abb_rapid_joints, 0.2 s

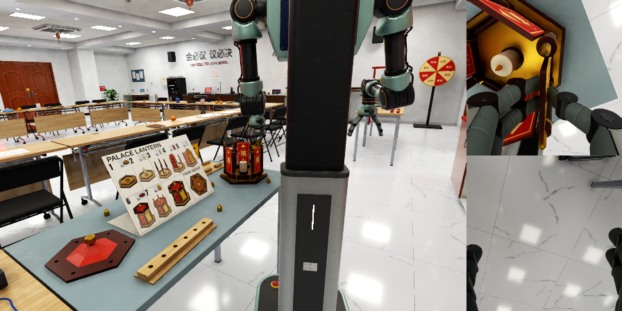R joints 7 14 94 15 -100 -89, 453 -320 969, 0 0 -100, 0 100 0, 126, tips 0 -75 146, 12 74 147, -12 74 147. L joints -2 -4 98 -7 -99 125, 393 231 927, -6 6 -100, 58 -81 -8, 0, tips 0 9 145, 12 -8 146, -12 -8 147. Torso joints 932. Base. Camera -953 110 1249, 95 17 -28, 17 -98 -3
T_ROB_R: MoveAbsJ [6.7,14.4,93.7,14.6,-100.3,-89.1], vmax, fine, tool0;
T_ROB_R: g_MoveTo 126.1;
T_ROB_R: Set_thumb [0.0,-74.9,145.6];
T_ROB_R: Set_index [11.5,73.6,146.7];
T_ROB_R: Set_middle [-11.5,73.6,146.7];
T_ROB_L: MoveAbsJ [-2.3,-3.6,97.9,-6.9,-98.8,124.9], vmax, fine, tool0;
T_ROB_L: g_MoveTo 0.0;
T_ROB_L: Set_thumb [0.0,8.9,145.0];
T_ROB_L: Set_index [11.5,-8.3,146.2];
T_ROB_L: Set_middle [-11.5,-7.7,146.7];
Set_torso [931.6];
Set_base [0.0,0.0,0.0];

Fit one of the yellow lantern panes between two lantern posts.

T_ROB_L: MoveAbsJ [-2.3,-3.7,97.1,-6.9,-97.9,125.0], vmax, fine, tool0;
T_ROB_L: Set_thumb [0.0,-4.5,138.4];
T_ROB_L: Set_index [11.5,1.5,142.3];
T_ROB_L: Set_middle [-11.5,2.3,142.2];
Set_base [0.1,-0.1,0.0];
